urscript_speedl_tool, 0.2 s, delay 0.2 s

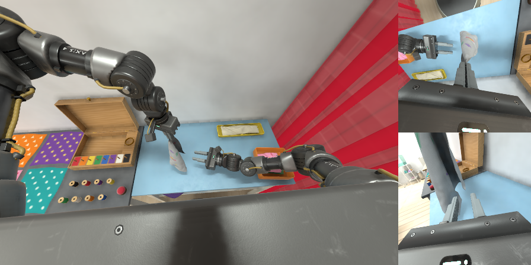R -20 697 297, -94 21 26, 27 0 96, 28. L -120 473 288, 10 99 1, -93 9 37, 2. Base. Head -5 57. Camera 838, 0 84 54, 100 0 0

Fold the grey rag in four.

speedl(in_tool([0.000, 0.001, 0.039, 0.00, 0.00, 0.00]), a=5) # right
rq_move(189) # right
speedl(in_tool([0.000, 0.000, 0.000, 0.00, 0.00, 0.00]), a=5) # left
rq_move(255) # left
set_base([0.000, 0.000, 0.00])
set_head([0.00, 0.00])
